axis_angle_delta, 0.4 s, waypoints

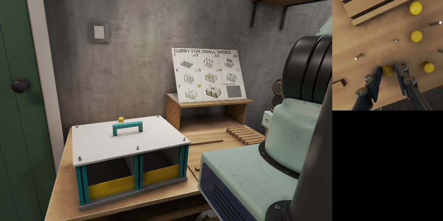R 357 -319 34, 0 0 -100, -16 -99 0, 32. Base. Camera -166 328 453, 89 -32 -33, -32 -95 4

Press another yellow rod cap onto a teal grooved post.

position: 0.0 0.0 0.0; rotation: -0.85 -0.52 0.02 0.6; gripper: 0.0
base: 0.0 0.0 0.0
